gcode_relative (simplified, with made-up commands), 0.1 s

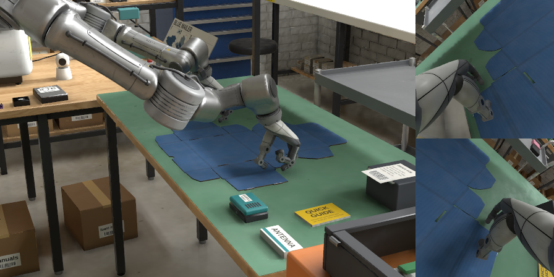R 707 -215 795, -26 0 -97, 97 0 -26, 27, tips 15 20 122, 17 80 123, 7 47 80, -11 44 71. L 709 219 798, -26 0 -96, -96 0 26, 27, tips 15 -21 122, 17 -81 123, 6 -47 80, -11 -43 71. Base. Camera -53 -1641 1477, 35 87 -35, 93 -38 -2

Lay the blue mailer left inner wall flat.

T1 G91 G1 X-0.5 Y-0.2 Z-1.9 A0.0 B0.0 C0.0 S26.8
T2 G91 G1 X-0.1 Y-0.1 Z-2.0 A0.0 B0.0 C0.0 S27.0
